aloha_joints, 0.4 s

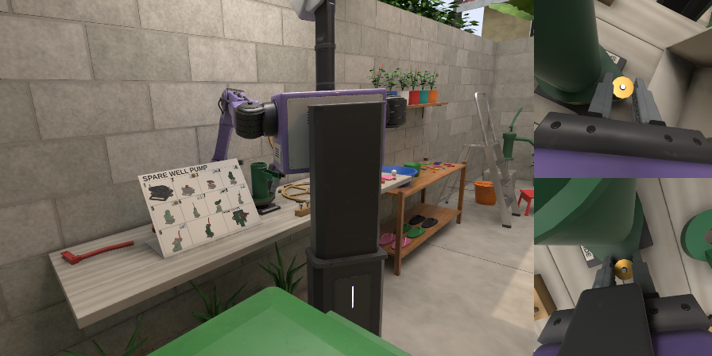R joints 87 1 63 64 -40 -59 -48, 494 116 881, -16 40 -90, 93 37 0, 27. L joints 110 5 -13 83 64 -88 35, 419 241 881, -47 -55 -69, -76 65 0, 28. Torso joints 821. Base. Camera -929 364 1282, 96 -16 -23, -17 -98 -5
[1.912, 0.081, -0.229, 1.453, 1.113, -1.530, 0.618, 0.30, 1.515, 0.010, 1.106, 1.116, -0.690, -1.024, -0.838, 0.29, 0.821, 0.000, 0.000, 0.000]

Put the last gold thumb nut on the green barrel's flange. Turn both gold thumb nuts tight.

[1.931, 0.107, -0.232, 1.507, 1.156, -1.475, 0.621, 0.42, 1.482, -0.004, 1.140, 1.049, -0.649, -1.120, -0.956, 0.41, 0.823, 0.000, 0.000, 0.001]
